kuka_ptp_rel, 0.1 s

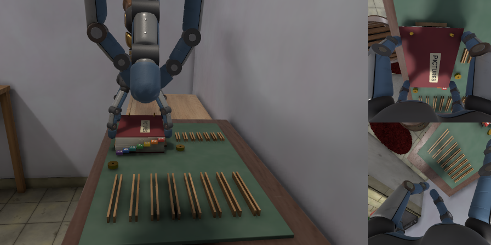R joints 59 106 -100 116 100 -75 54, 610 -291 1158, 0 0 -100, 100 0 0, 9, tips 0 -14 179, 146 0 157, 0 14 179, -146 0 158. L joints 31 97 -124 111 85 -56 -54, 591 113 945, 0 0 -100, 69 73 0, 188, tips 0 109 179, 98 -2 181, 5 -99 180, -100 4 180. Torso joints 454. Base. Camera 613 -627 1217, 13 93 -34, 99 -12 5

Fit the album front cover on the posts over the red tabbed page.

R: GRIP(9.1)
L: PTP_REL {A1 0.33, A2 0.61, A3 0.64, A4 0.54, A5 0.58, A6 -0.43, A7 -0.12}
L: GRIP(190.5)
L: SET_thumb({thumb_x 0.0, thumb_y 2.3, thumb_z 0.1})
L: SET_index({index_x 2.4, index_y -0.1, index_z 0.2})
L: SET_middle({middle_x 0.0, middle_y -2.5, middle_z 0.1})
L: SET_ring({ring_x -1.0, ring_y 0.3, ring_z 0.1})
